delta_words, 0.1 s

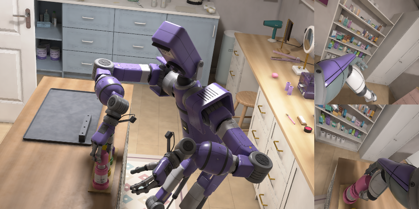R -125 994 1423, 0 100 0, -55 0 -84, 45, tips 15 16 124, 24 75 125, 7 77 125, -10 43 56. L 11 898 1160, -90 42 -6, -7 -1 100, 80, tips 15 0 125, 23 -94 126, 7 -94 125, -10 -40 66. Base. Camera 1155, 5 46 89, 99 -10 0

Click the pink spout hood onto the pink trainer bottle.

R down 18 close 15t504537490i498482496m499482495r500499500 L right 0 open 1t500500500i500500500m500499500r500500500 B500500500
